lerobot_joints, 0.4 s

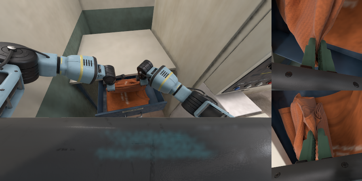R joints 61 7 -58 70 -145 84 -53, 559 -43 161, 28 5 -96, -94 -19 -28, 6. L joints 100 24 -124 90 71 -60 -3, 511 179 162, 26 16 -95, -95 -17 -28, 7. Torso joints 511. Base. Head 0 54. Camera 95 0 714, 58 0 -81, 0 -100 0
{"right_j1.pos": 61.0, "right_j2.pos": 7.4, "right_j3.pos": -58.1, "right_j4.pos": 69.8, "right_j5.pos": -144.8, "right_j6.pos": 83.9, "right_j7.pos": -52.9, "right_grip.pos": 6, "left_j1.pos": 100.4, "left_j2.pos": 24.3, "left_j3.pos": -124.1, "left_j4.pos": 90.5, "left_j5.pos": 70.9, "left_j6.pos": -60.3, "left_j7.pos": -2.9, "left_grip.pos": 7, "t1.pos": 510.6, "forward.pos": 0.0, "left.pos": 0.0, "turn_left.pos": 0.0, "pan.pos": 0.0, "tilt.pos": 54.4}

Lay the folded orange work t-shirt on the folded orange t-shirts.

{"right_j1.pos": 59.5, "right_j2.pos": 5.6, "right_j3.pos": -59.6, "right_j4.pos": 65.3, "right_j5.pos": -144.8, "right_j6.pos": 81.3, "right_j7.pos": -53.3, "right_grip.pos": 4, "left_j1.pos": 96.4, "left_j2.pos": 22.5, "left_j3.pos": -125.0, "left_j4.pos": 86.8, "left_j5.pos": 70.7, "left_j6.pos": -60.6, "left_j7.pos": -3.6, "left_grip.pos": 4, "t1.pos": 510.6, "forward.pos": 0.3, "left.pos": -0.2, "turn_left.pos": 0.0, "pan.pos": 0.1, "tilt.pos": 54.4}
